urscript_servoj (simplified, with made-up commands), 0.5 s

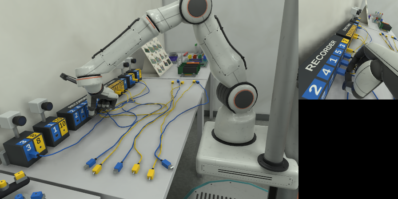R joints -25 21 102 -73 81 124, 653 78 34, 37 -6 -93, -1 -100 6, 0, tips 24 53 155, 26 78 157, 10 63 96, -14 59 86, -31 57 78. Torso joints 344. Base. Camera 86 825 429, 35 -87 -36, -94 -34 -8
servoj([-0.4416, 0.3684, 1.7764, -1.2745, 1.4145, 2.1566])
rq_move(255)
set_thumb([0.024, 0.053, 0.155])
set_index([0.026, 0.078, 0.157])
set_middle([0.010, 0.063, 0.096])
set_ring([-0.014, 0.059, 0.086])
set_little([-0.031, 0.057, 0.078])
set_torso([0.344])
set_base([0.000, 0.000, 0.0000])

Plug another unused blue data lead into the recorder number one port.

servoj([-0.4407, 0.3697, 1.7745, -1.2742, 1.4147, 2.1542])
rq_move(239)
set_thumb([0.025, 0.046, 0.155])
set_index([0.024, 0.088, 0.157])
set_middle([0.008, 0.061, 0.103])
set_ring([-0.014, 0.056, 0.092])
set_little([-0.030, 0.057, 0.082])
set_base([0.000, 0.000, 0.0001])
